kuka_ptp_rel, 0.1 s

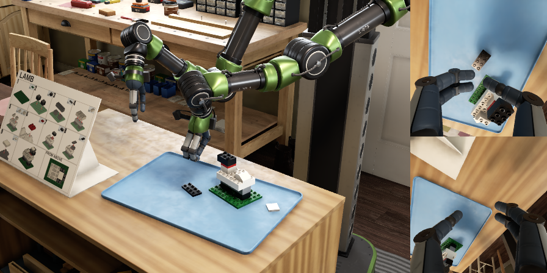R joints 41 20 112 38 -108 135, 481 -483 176, 0 0 -100, -92 -40 0, 58, tips 0 -38 145, 12 37 146, -12 37 146. L joints -38 59 32 27 -113 42, 573 -230 115, 11 -11 -99, -99 0 -11, 13, tips 0 15 130, 12 -14 130, -12 -15 131. Torso joints 619. Base. Camera 1760 396 827, -81 -40 -43, -45 90 -1

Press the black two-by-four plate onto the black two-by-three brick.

R: GRIP(58.1)
L: PTP_REL {A1 -0.85, A2 1.12, A3 -2.15, A4 -5.29, A5 0.23, A6 -8.75}
L: GRIP(41.5)
L: SET_thumb({thumb_x 0.0, thumb_y 1.0, thumb_z 0.2})
L: SET_middle({middle_x 0.0, middle_y -1.5, middle_z 0.0})
